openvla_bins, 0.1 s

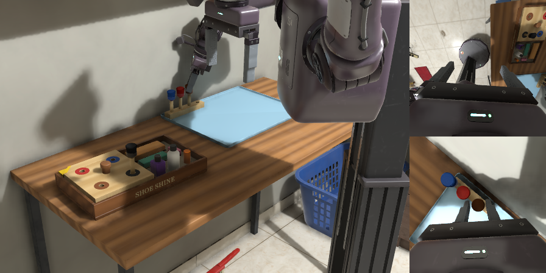R -53 -178 1788, -35 84 42, 1 -45 89, 37. L 48 -135 983, -1 90 45, -56 -37 74, 110. Base. Camera 734, 1 -90 -44

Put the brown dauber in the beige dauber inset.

128 130 129 128 128 128 85 128 128 128 128 128 128 255 128 128 128
